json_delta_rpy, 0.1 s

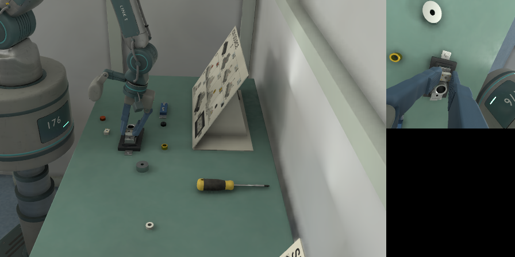R 399 44 880, -22 -10 -97, -88 -40 24, 21. Camera 1051 -894 1601, -35 77 -53, 90 43 3

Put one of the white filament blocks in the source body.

{"arm": {"position": {"x": 1.5, "y": 0.1, "z": -3.3}, "rotation": {"roll": -1.1, "pitch": -1.6, "yaw": 0.2}, "grip": 0.13}}
